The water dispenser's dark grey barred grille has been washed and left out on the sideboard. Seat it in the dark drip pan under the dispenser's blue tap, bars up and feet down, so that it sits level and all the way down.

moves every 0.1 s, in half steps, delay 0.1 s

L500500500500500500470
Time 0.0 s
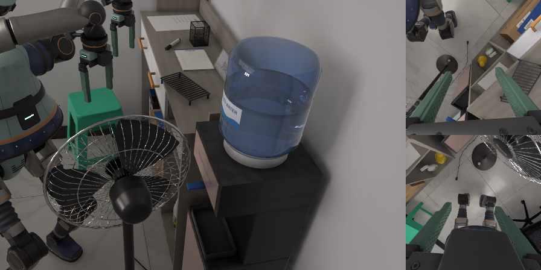C538 R435651491500600499448500414080e371605462 L440660577500600500552500585080e394613630

L502504511501508496500
L504512525500522488500
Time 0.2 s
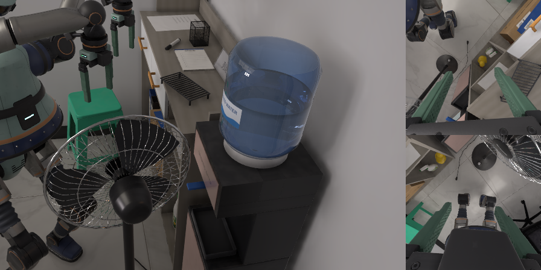C538 R435651491500600500448500414080e371605462 L440661579502600500556499583063e393614631

L507520542504536480500
L510528555509548475500e477572547
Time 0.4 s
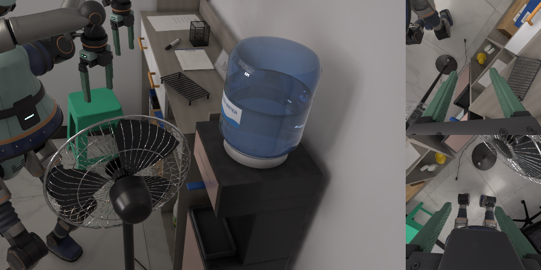C538 R435651491500600500448500414080e371605462 L441663584511599500568492573050e392620636

L511532561513552476500e468574543
L511532561518548479500e464564532
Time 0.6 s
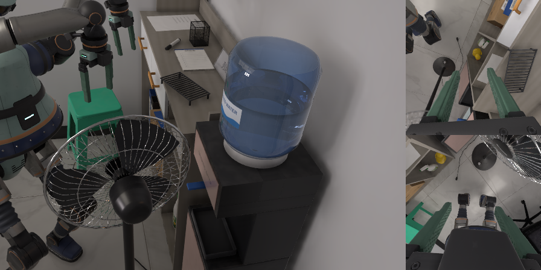C538 R435651491500600500448500414080e371605462 L443667590520598502580482558050e388629641

L514532559523546484500e463548522
L516532560527544487500
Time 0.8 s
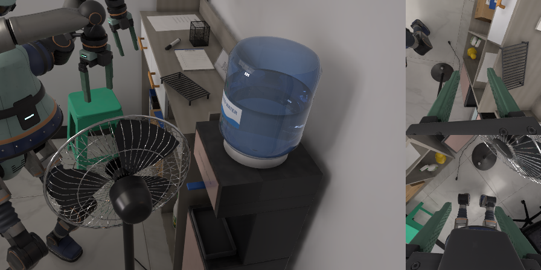C538 R435651491500600500448500414080e371606462 L444670595525597505586475545050e384635643

L521534561528542489500
L529536562530542489500
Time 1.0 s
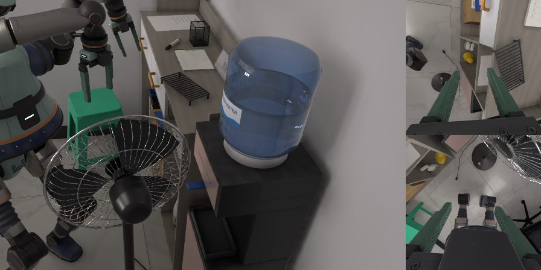C538 R435651491500600500448500414080e371606462 L447674603532594512591466523050e380638644

L544542561534544490500
L559546557537546488500
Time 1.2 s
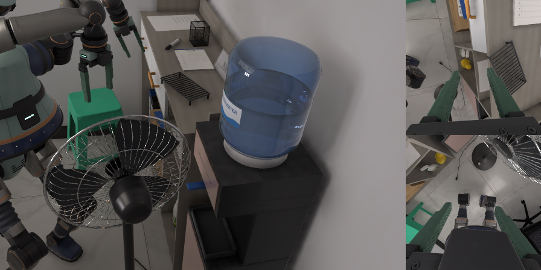C538 R435651491500600500448500414080e371606462 L451678608537592516592462508050e377641645

L571548545539548487500
L579548533541548487500
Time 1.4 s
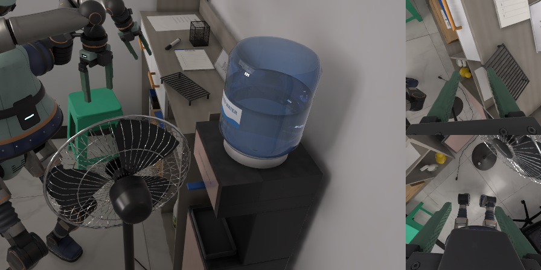C538 R435651491501600499448500414080e371606462 L458683613545587521589458486050e376642645

L584548519547548490500
L584540507550546493500
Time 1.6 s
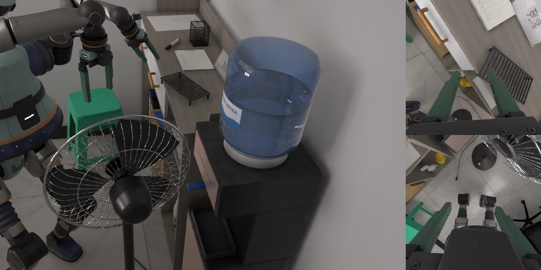C538 R435651491501600499448500414080e371605462 L467689616552581527583459462050e381642645

L578530496556542496500
L575522489559536499500
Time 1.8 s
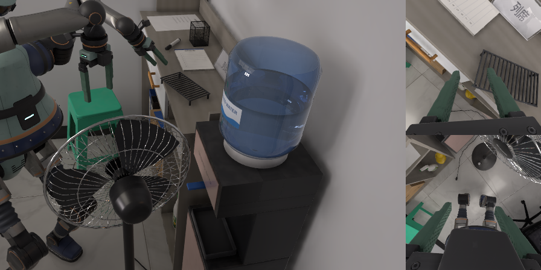C538 R435651491501600499448500414080e371605462 L475692615558574533575468442050e389641645

L568516484557528498500e603520484
L557508480551520497500e595536481
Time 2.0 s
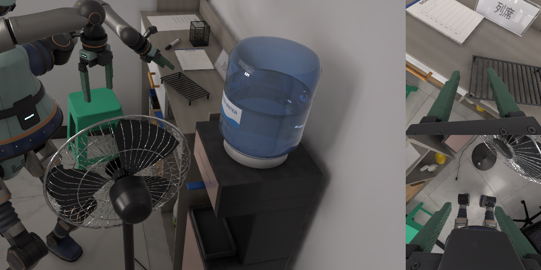C538 R435651491501600499448500414080e371605462 L484694613564563544565485426050e400642643

L543502477543512496500e581540482
L528500479531506496500e562538481
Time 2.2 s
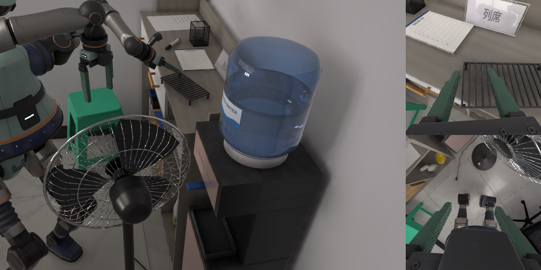C538 R435651491501600499448500414080e371605462 L489695611567555550562496422050e409647641

L515500486519502497500
L505500495
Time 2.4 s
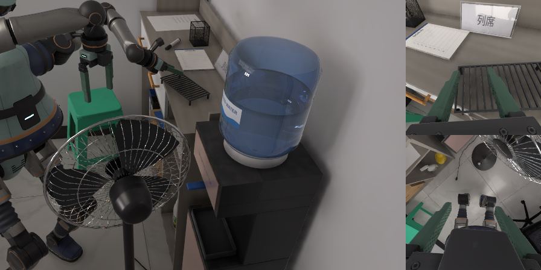C538 R435651491501600499448500414080e371606462 L490695610567552552562499421050e414650639

hold
L500500500500500500500
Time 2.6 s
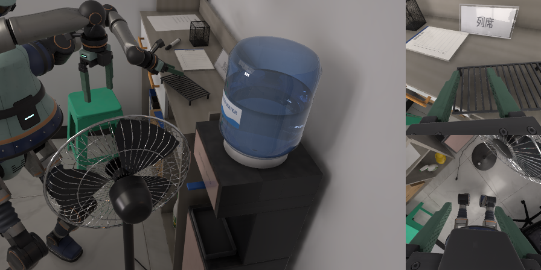C538 R435651491501600499448500414080e371606462 L490695609567552553562500421050e414650639

hold
L503508494500502500500
L504522489502504500500
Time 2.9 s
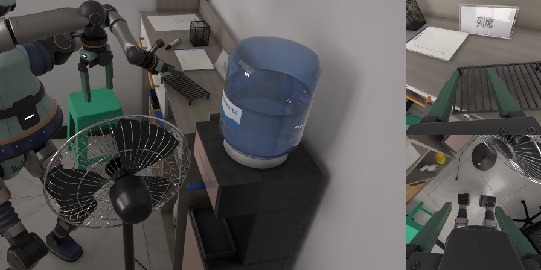C538 R435651491500600499448500414080e371606462 L490695609568552553562500421050e415651639

L502528488
L501526494
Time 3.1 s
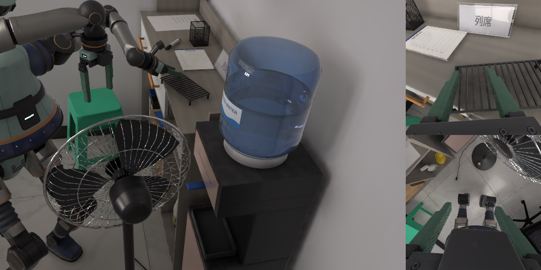C538 R435651491500600499448500414080e371606462 L490698608568551552560501420050e416652638

L500526500
L500524500
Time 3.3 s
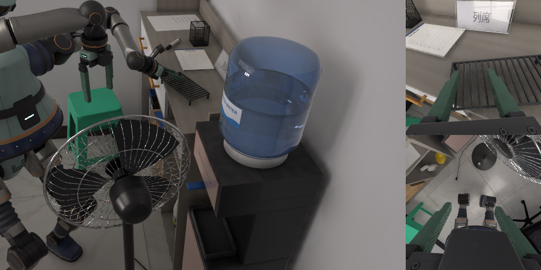C538 R435651491500600499448500414080e371606462 L490701608568551552560501420050e417653638

L500516500
L500514500500502502491
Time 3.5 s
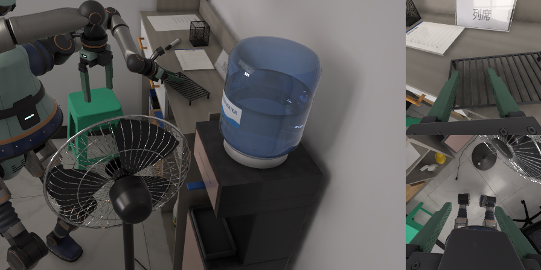C538 R435651491501600499448500414080e371605462 L490702608569551552561500420050e417653638

hold
hold
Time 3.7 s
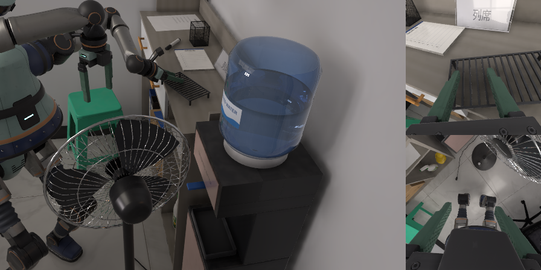C538 R435651491501600499448500414080e371605462 L491702607570550552560499420047e417653638

hold
hold
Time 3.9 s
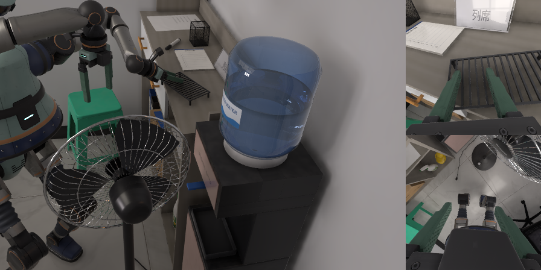C538 R435651491501600499448500414080e371606462 L490702607570550551560499420046e417653638

L500512500501500504505
hold
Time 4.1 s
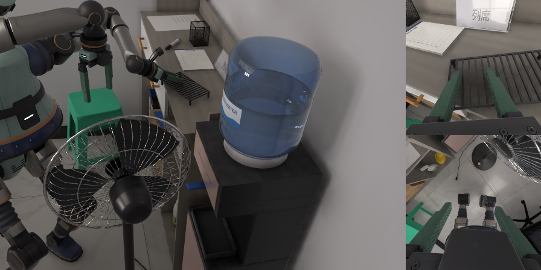C538 R435651491501600500448500414080e371606462 L490702607570550552560499420046e417653638

hold
hold
hold
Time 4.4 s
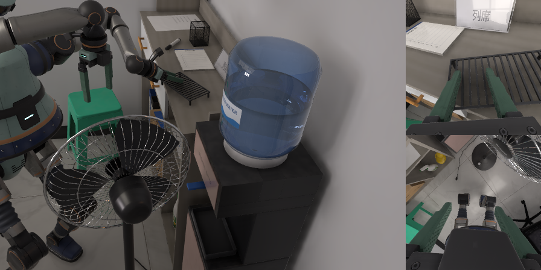C538 R435651491501600499448500414080e371606462 L491702607570550552560499420046e417653638

hold
hold
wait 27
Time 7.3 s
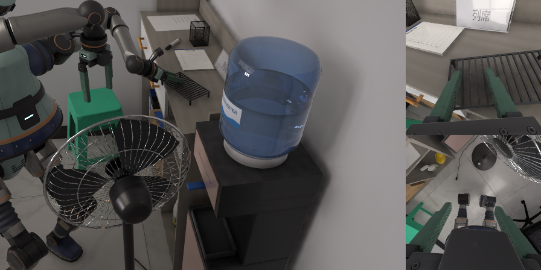C538 R435651491501600500448500414080e371606462 L490702607570550552560499420046e417653638

hold
hold
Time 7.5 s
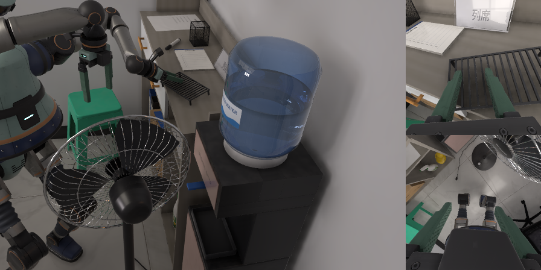C538 R435651491501600500448500414080e371606462 L490702607570550551560499420041e417653638

hold
L500510502501500504493
hold
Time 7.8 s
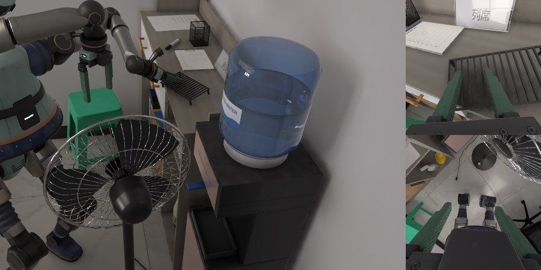C538 R435651491501600500448500414080e371606462 L490702607570550551560499420037e417653638

hold
L499500504
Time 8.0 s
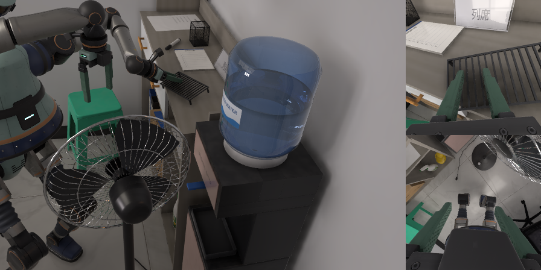C538 R435651491501600500448500414080e371606462 L490702607570550551560499420034e417653638

L499490504
L499476504
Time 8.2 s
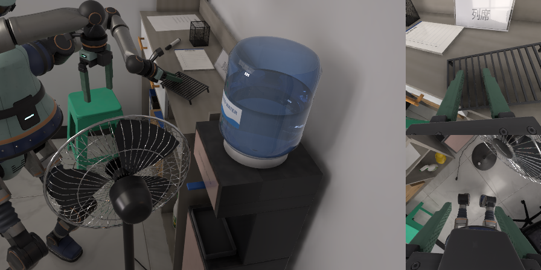C538 R435651491500600499448500414080e371606462 L490701608569551552560500420034e417653638

L500466500
L500472500
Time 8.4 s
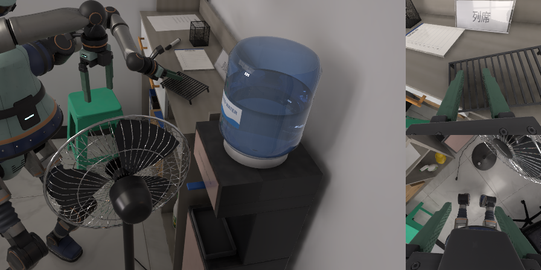C538 R435651491500600499448500414080e371606462 L490697607569551552560500420034e416652638

hold
L500498500
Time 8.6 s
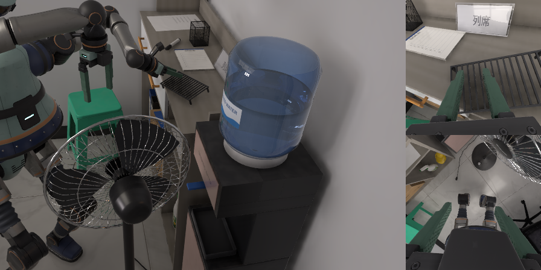C538 R435651491500600499448500414080e371606462 L491696608569551552560501420034e416651638

hold
L500500500498500500516
L498500500501500494500
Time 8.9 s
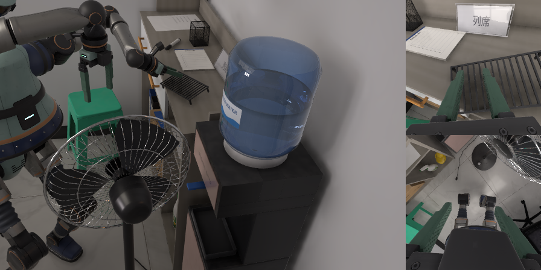C538 R435651491500600499448500414080e371606462 L490696608569551552560500420034e416651638

L492500499503498484500
L488500500507498475500
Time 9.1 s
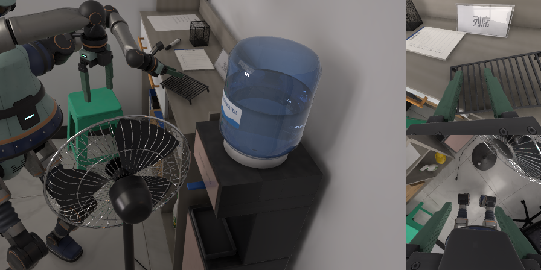C538 R435651491500600499448500414080e371606462 L490696608570548552560499420048e416651638

L487498502508498469500
L488498500508498469500
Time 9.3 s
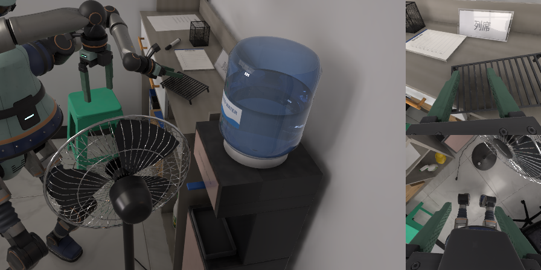C538 R435651491500600499448500414080e371606462 L488696608576537554560493421050e416652638

L488500498505498472500
L492500499503498482500
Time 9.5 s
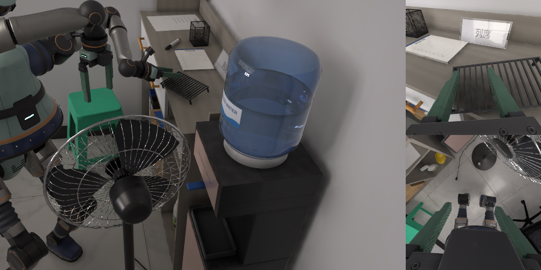C538 R435651491500600499448500414080e371606462 L487696607578530555560489421050e418653637

hold
hold
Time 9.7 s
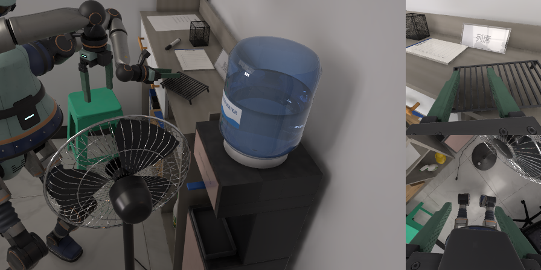C538 R435651491500600499448500414080e371606462 L486696607579525556560487421050e418654637

L500502500
L504516503
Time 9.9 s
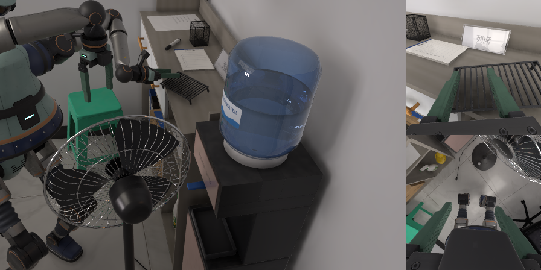C538 R435651491500600499448500414080e371606462 L486696607579525556560487421050e418654637

L507528505500502500500
L507530505
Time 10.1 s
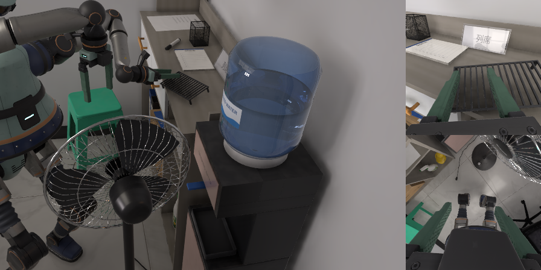C538 R435651491500600499448500414080e371606462 L487699608579525555559487421050e419655637

L506526503
L508522501
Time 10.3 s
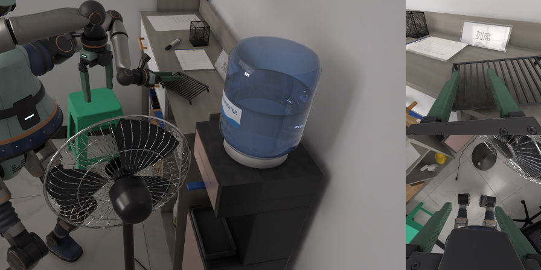C538 R435651491500600499448500414080e371606462 L488702608580525555559486421050e420656636

L508520501
L504512501
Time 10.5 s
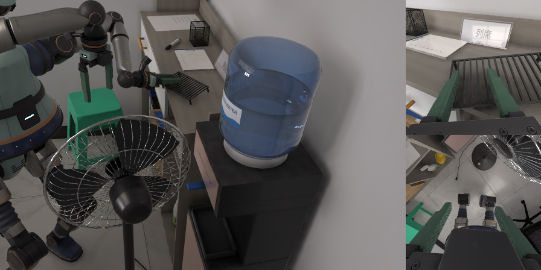C538 R435651491501600499448500414080e371605462 L488703608580525555559486421050e420657636

L502512500
L502512500500500502491
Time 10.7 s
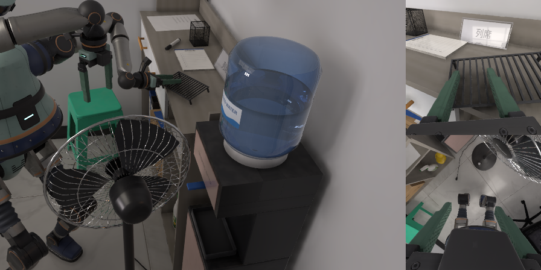C538 R435651491501600500448500414080e371605462 L488703608580524555559486421050e421657636

hold
hold
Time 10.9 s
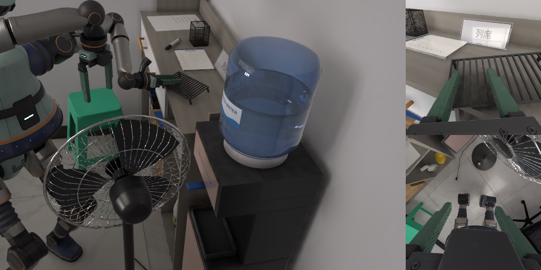C538 R435651491501600500448500414080e371605462 L488703608580523556559486421046e421657636

hold
hold
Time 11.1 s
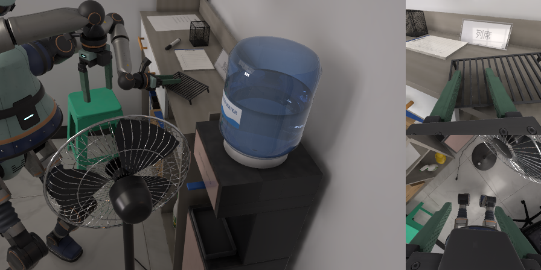C538 R435651491501600500448500414080e371606462 L489703608580523556559486421044e421657636

hold
L502512502499500506505
hold
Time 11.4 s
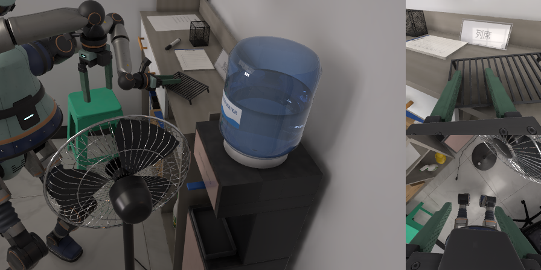C538 R435651491501600500448500414080e371606462 L489703608580523556559486421044e421657636

L502512502499500504490
hold
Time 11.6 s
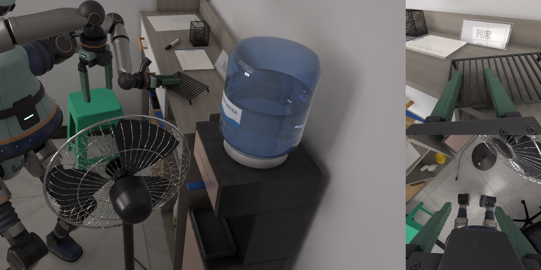C538 R435651491501600500448500414080e371606462 L489703608580523556559486421044e421657636

L500506502
L496496499
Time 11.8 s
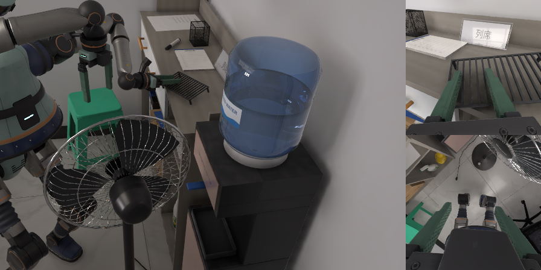C538 R435651491501600500448500414080e371606462 L489703608580523556559486421044e421657636

L496484499499500508500
L498470502497502514500
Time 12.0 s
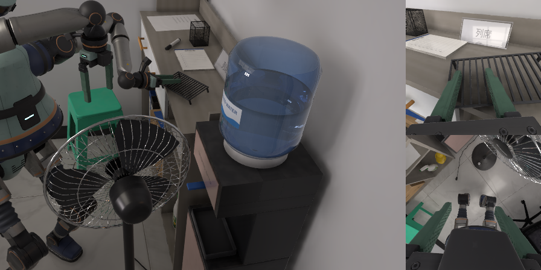C538 R435651491500600499448500414080e371606462 L488701608579527555560489421043e420656636

L500468500494502521500
L500476500493502529500
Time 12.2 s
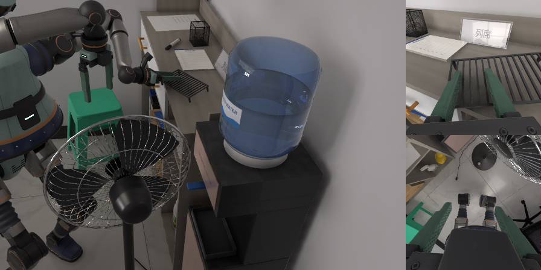C538 R435651491500600499448500414080e371606462 L488698608577533554560491420043e417652638

L500484500492502531500
L500488500493502529500
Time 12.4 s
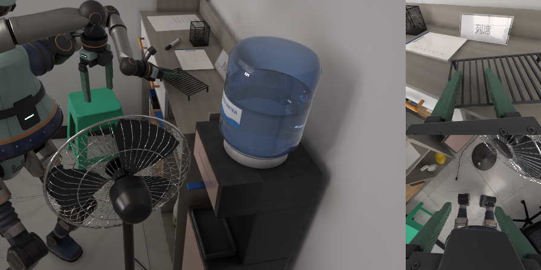C538 R435651491500600499448500414080e371606462 L488696608572546552560497420043e415650639

L502494500494502521500
L502498500
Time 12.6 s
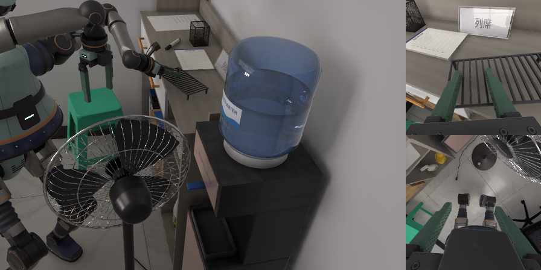C538 R435651491500600499448500414080e371606462 L488696608569551551559500420043e414649639

hold
hold
